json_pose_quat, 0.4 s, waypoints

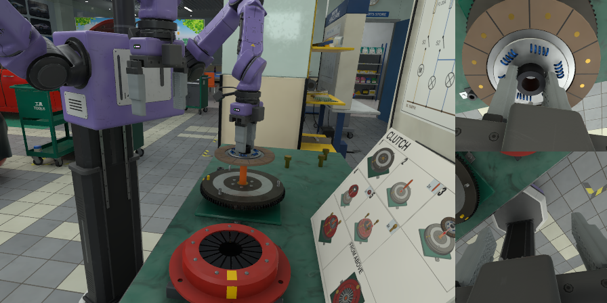R 387 -176 309, 0 0 -100, 0 -100 0, 94. L 420 97 172, 0 0 -100, -1 -100 0, 33. Base. Camera 823 -564 401, -54 78 -30, 81 58 4
{"right": {"position": [0.387, -0.176, 0.309], "rotation": [0.000, -1.000, -0.001, 0.000], "gripper": 0.094}, "left": {"position": [0.420, 0.097, 0.172], "rotation": [0.001, -1.000, 0.005, 0.000], "gripper": 0.033}, "base": [0.000, 0.000, 0.000]}

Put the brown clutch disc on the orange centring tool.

{"right": {"position": [0.387, -0.176, 0.310]}, "left": {"position": [0.420, 0.097, 0.162], "rotation": [0.001, -1.000, 0.005, -0.001], "gripper": 0.001}}
